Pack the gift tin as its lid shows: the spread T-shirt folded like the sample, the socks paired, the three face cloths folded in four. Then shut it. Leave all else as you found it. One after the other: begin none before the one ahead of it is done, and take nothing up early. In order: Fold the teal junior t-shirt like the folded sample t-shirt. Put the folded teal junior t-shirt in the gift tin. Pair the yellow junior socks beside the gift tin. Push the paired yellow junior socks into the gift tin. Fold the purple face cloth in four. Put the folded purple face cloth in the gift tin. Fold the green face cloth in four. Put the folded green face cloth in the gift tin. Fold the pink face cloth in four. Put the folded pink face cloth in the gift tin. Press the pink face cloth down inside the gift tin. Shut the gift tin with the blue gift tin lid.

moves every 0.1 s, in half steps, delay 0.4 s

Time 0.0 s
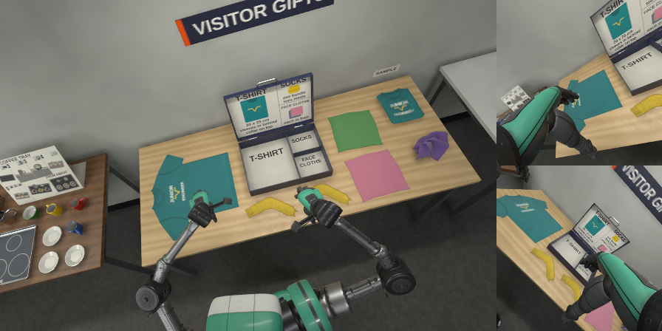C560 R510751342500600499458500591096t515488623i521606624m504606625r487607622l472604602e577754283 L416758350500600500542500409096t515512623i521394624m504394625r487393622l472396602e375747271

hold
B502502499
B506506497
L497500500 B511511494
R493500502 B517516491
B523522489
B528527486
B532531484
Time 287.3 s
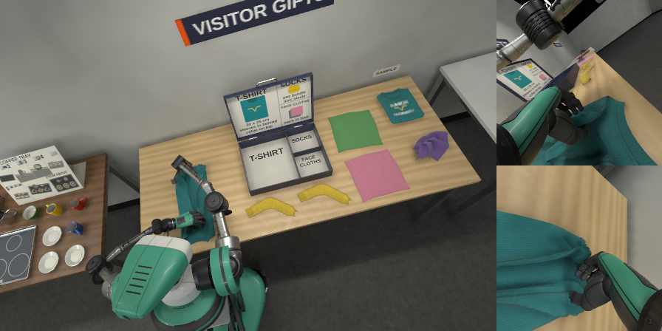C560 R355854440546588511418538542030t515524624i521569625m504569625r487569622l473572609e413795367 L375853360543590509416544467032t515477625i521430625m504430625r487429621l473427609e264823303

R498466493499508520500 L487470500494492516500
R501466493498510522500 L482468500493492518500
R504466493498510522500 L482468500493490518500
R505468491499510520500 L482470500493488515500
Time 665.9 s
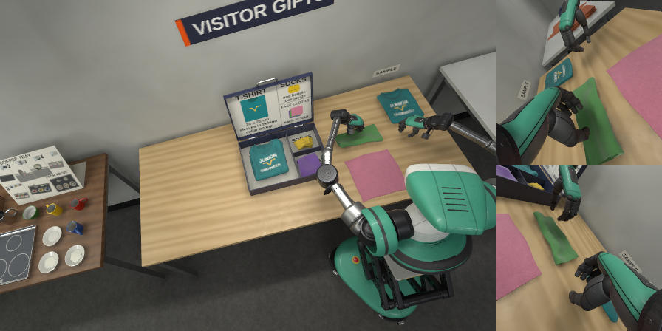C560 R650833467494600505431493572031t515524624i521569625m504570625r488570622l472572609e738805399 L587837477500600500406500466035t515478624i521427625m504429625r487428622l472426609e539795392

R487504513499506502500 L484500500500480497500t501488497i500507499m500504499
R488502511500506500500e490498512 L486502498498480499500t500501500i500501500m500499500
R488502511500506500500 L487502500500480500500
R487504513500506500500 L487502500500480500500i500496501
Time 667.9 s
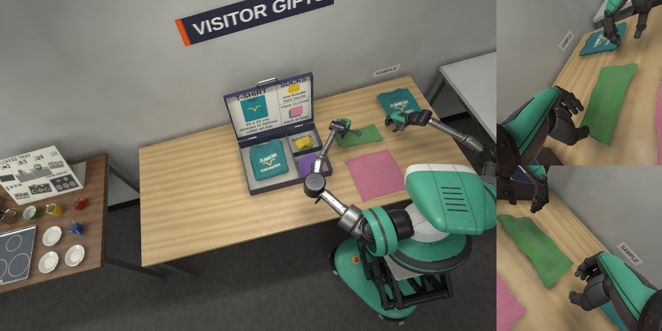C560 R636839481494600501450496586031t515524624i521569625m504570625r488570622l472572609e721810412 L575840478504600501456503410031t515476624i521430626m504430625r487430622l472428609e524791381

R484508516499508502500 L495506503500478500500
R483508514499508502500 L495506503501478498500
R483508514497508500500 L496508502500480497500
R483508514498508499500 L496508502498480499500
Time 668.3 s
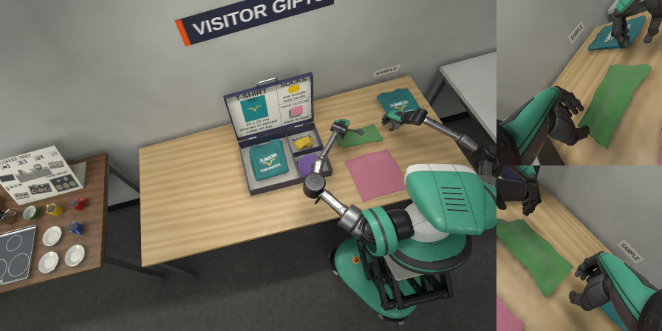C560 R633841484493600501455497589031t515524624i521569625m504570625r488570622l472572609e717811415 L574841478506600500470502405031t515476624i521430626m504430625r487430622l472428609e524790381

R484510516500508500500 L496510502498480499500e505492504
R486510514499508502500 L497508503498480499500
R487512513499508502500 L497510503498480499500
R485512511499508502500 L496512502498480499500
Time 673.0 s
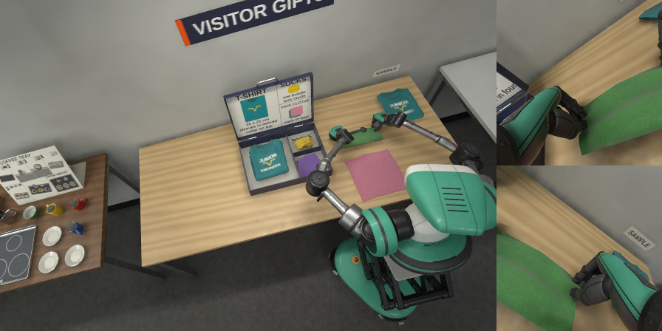C560 R621856494491600499474499597005t515530626i521550626m504550626r488547621l472549610e701817419 L572857480509600503525500403000t514462624i521447626m504446623r487452622l472450609e528793385

Ri498481491 Lt505470486m500506498
hold
Lt504470485
hold
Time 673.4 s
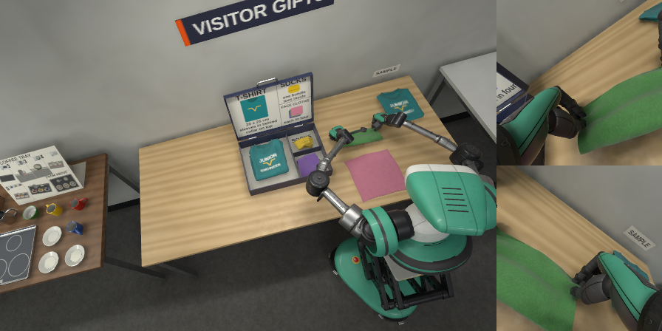C560 R621856493491600498474499597002t515533625i521551626m503550626r488547621l472549610e701817419 L572857480509600503525500403000t514461624i521447626m504446624r487452622l472450609e528793385

Lt504469485
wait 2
Li497521491
hold
Lm501506497
Lm501507497
hold
Lm500507497
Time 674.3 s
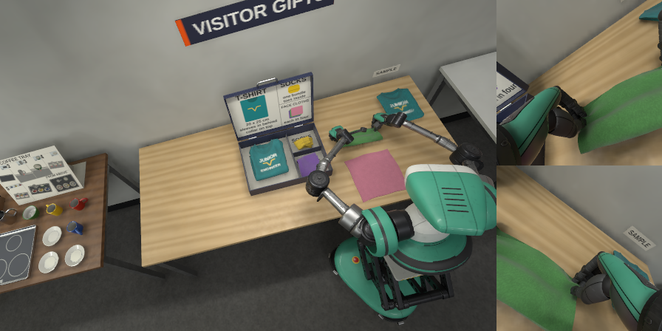C560 R621856493491600498474499597002t515534625i521551626m502549626r488547621l472549610e701817419 L572857480509600503525500403000t515461624i522448626m504447624r487453622l472451609e528793385

Lt504468485
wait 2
R503504500e503494503 L500500500
R501498498 L501494498
R503486497 L501484496
R504476493 L501474493
R503468490500502500500 L501468490
R503466487 L502466488
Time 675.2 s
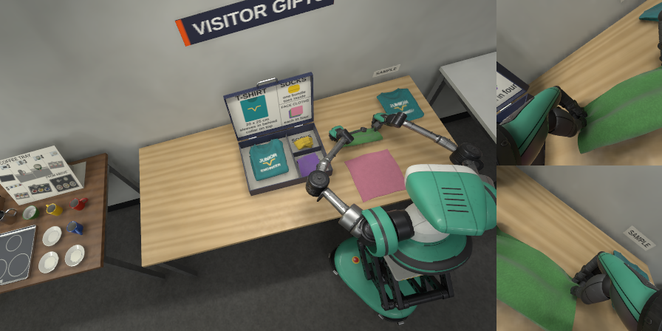C560 R621856493491600498474499597002t515534625i521551626m502549626r488547621l472549610e701816419 L572856480509600503525500403000t515461624i523448626m504447625r487453622l472451609e528793384

R502466486 L503466487
R503468484 L503468487
R503470484 L503470484499502502500
R504470483 L503470484
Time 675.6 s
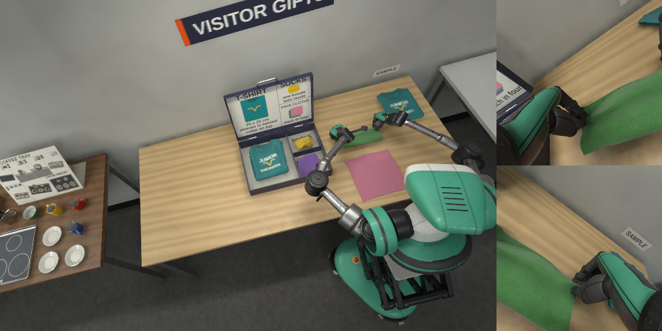C560 R622851492491600498475500597002t515534625i521551626m502549626r488547621l472549610e703814420 L572851479509600502525500403000t515460624i523448626m504447625r487453622l472451609e526790383

R504470480 L504470483
R505472478500502500500 L505472481e492484491
R506474477 L505474478500502500500e491484489
R506474474 L505474475e487484484
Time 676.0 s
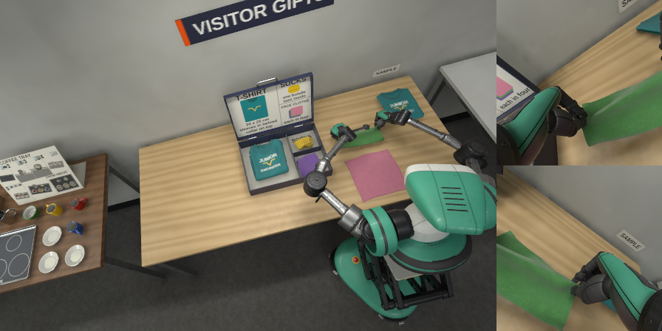C560 R623845489491600498475500597001t515534625i521551626m502549626r488547621l472549610e705813420 L573844476508600502524500403000t515460624i523448626m504447625r487453622l472451609e524788381

R505474473 L506476474
R505476473498502499500 L505476475
R506482471 L505482473
R506482471 L506484471498502499500
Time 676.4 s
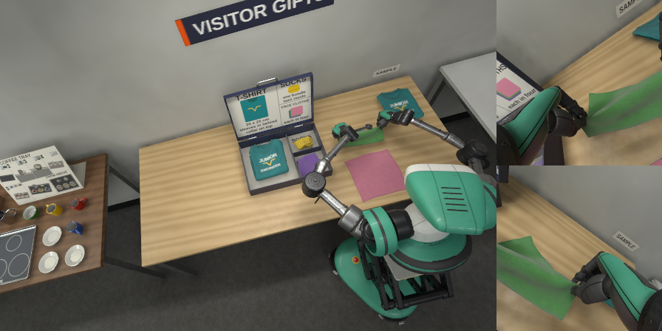C560 R624839484491600499476499597001t515534625i521551626m502549626r488547621l472549610e708811419 L574839472508600502523500403000t515460624i523448626m504447625r487453622l472451609e522785379

R507484470e517490496 L506484471
R508486468500502500500 L506486471500502500500
R506490471 L506488474
R505494475 L506494477
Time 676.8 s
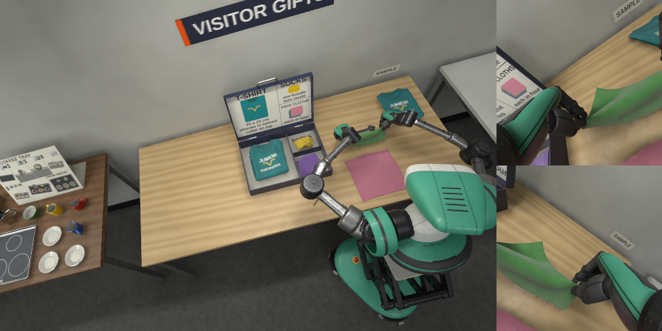C560 R625834478492600498477500597001t515534625i521551626m502549626r488547621l472549610e710810418 L575834466508600502523500403000t515460624i523448626m504447625r487453622l472451609e520783376

R503496481 L504496483
R503496487 L503496487
hold
L501498496
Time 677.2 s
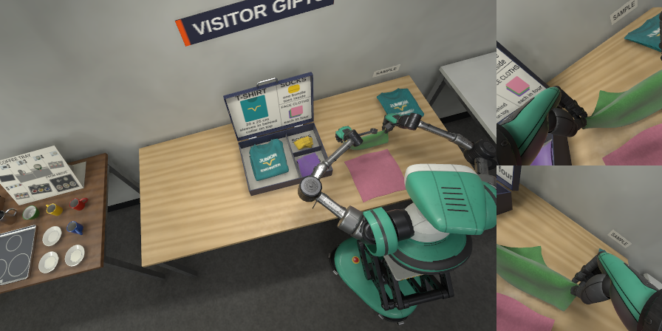C560 R626832472491600499478499598001t515534625i521551626m502549626r488547621l472549610e713809417 L576831460509600502522501402000t515460624i523448626m504447625r487453622l472451609e518782373

R501500498
L500500500
hold
hold
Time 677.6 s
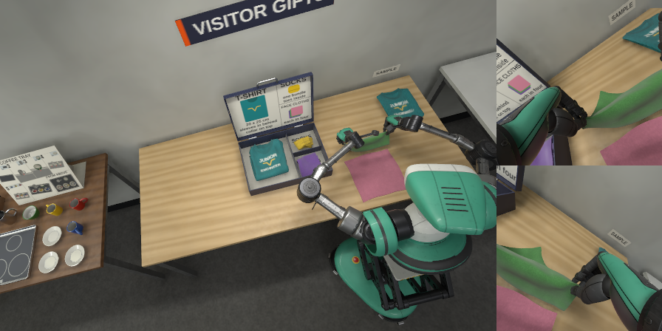C560 R627831470491600499478500598001t515534625i521551626m502549626r488547621l472549610e714809417 L577831458509600502522500402000t515460624i523448626m504447625r487453622l472451609e517782372

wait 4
R500500500497498500500 L504500495
R503500500 L506502492497498500500
R506502502497498500500 L509502489494496498500
R509504502494496501500 L512504489495496496500
R510506503493494499500 L516506487495494496500
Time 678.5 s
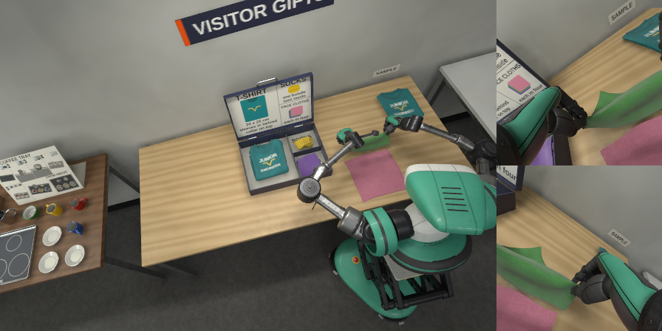C560 R627831470492600498478500598001t515534625i521551626m502549626r488547621l472549610e714809417 L577831458509600502522500402000t515460624i523448626m504447625r487453622l472451609e517782372

R510506503493494499500 L516506487493494496500
R510504503492494501500 L515506489493494496500e508494509
R510504503492494501500 L513506490494494495500e508492506
R510506503492494501500 L514506493494494495500e508500509
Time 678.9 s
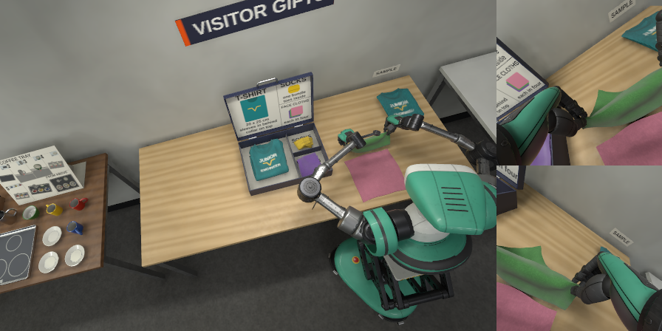C560 R628832470491599494476503597001t515534625i521551626m502549626r488547621l472549610e715809416 L579832456510599500524497403000t515460624i523448626m504447625r487453622l472451609e518782373

R509504502494494501500 L514504493494492495500e508500509
R510512501493494499500 L512510495493492496500
R510504503492494501500 L511504499493494496500
R510506503492494501500 L511506499493494496500
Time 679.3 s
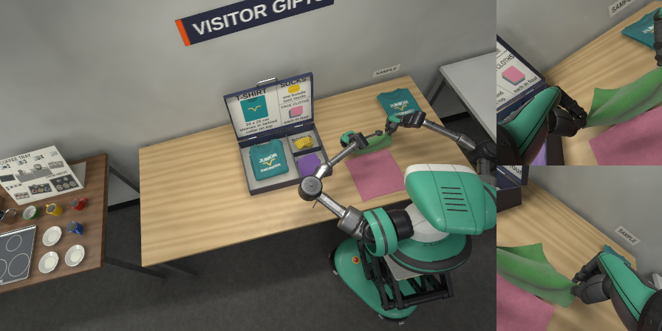C560 R630833471492599488471509595001t515534625i521551626m502549626r488547621l472549610e716809416 L582833454514599495529491405000t515460624i523448626m504447625r487453622l472451609e519781375

R509506502493494499500 L510506501494494495500
R509508502493498499500 L509508502494498495500
R507508504493502499500 L509508502494504498500
R507508504493506499500 L508508506493506499500
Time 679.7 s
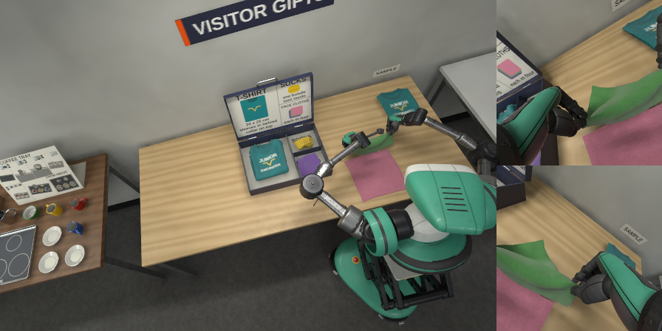C560 R632835471492598482467514593001t516534625i521551626m502549626r488547621l472549610e716810416 L585835453517598491533485407000t515460624i523448626m504447625r487453622l472451609e521782377

R507506504493506496500 L508506509494506498500
R507508504493508496500 L507508511494506498500
R507508504494508498500 L505508512494508498500
R507508504493508499500 L506508515493508499500
